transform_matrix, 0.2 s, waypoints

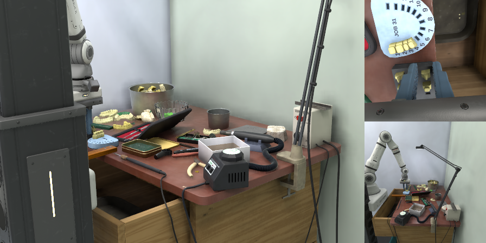R 264 -288 34, 0 0 -100, -7 100 0, 21. Base. Camera -1098 339 469, 78 -56 -27, -58 -81 -2
matrix: -0.997 -0.074 0.000 0.264 -0.074 0.997 0.000 -0.288 0.000 0.000 -1.000 0.034; gripper: 0.021
base: 0.000 0.000 0.000

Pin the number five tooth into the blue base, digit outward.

gripper: 0.000
